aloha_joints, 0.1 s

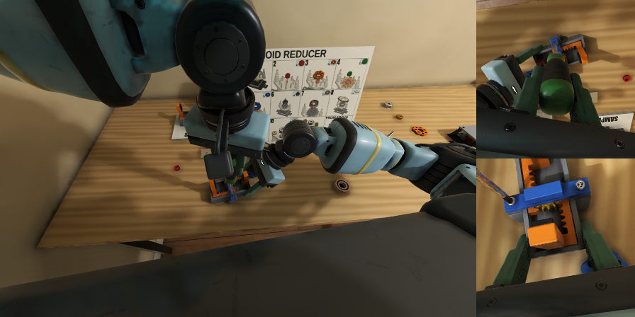R joints 88 46 -75 119 87 -60 147, 404 -64 22, -8 61 -79, 99 13 0, 56. L joints 146 10 -96 110 114 -81 72, 361 -23 203, -1 1 -100, 42 91 0, 29. Torso joints 376. Base. Camera 196 -11 467, 56 -9 -82, -16 -99 0
[2.540, 0.179, -1.680, 1.922, 1.997, -1.407, 1.249, 0.26, 1.530, 0.795, -1.307, 2.077, 1.512, -1.050, 2.574, 0.51, 0.376, 0.000, 0.000, 0.000]

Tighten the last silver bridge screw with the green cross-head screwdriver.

[2.479, 0.187, -1.631, 1.925, 1.946, -1.462, 0.766, 0.00, 1.534, 0.794, -1.306, 2.078, 1.513, -1.054, 2.576, 0.42, 0.375, 0.000, 0.000, 0.000]
